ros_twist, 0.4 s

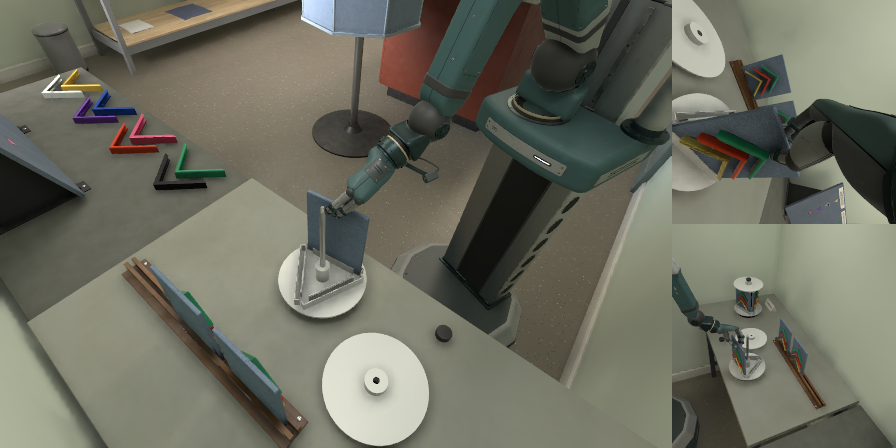R 579 -22 207, 43 -38 -82, 85 47 23, 3, tips 15 36 124, 21 53 125, 5 55 125. Base. Camera 837 381 706, -35 -56 -75, -86 51 3

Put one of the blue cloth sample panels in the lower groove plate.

twist: {linear: {x: 0.000, y: 0.000, z: 0.000}, angular: {x: 0.00, y: 0.00, z: 0.00}}
gripper: {position: 0.015}
thumb: {thumb_x: -0.003, thumb_y: -0.061, thumb_z: 0.016}
index: {index_x: 0.003, index_y: 0.048, index_z: 0.012}
middle: {middle_x: 0.000, middle_y: 0.043, middle_z: 0.011}
cmd_vel: {linear: {x: 0.000, y: 0.000}, angular: {z: 0.000}}
